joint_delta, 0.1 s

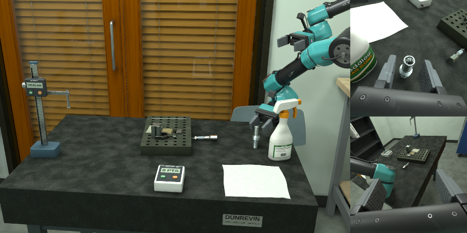R joints 19 5 108 78 48 64, 549 -334 1194, 76 62 -20, 63 -78 -2, 94. L joints -31 59 84 95 -84 131, 648 9 941, 51 75 -42, 83 -56 -1, 46. Camera 671 1413 1538, 20 -91 -38, -98 -21 0

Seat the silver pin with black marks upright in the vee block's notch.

L511501500490507500500
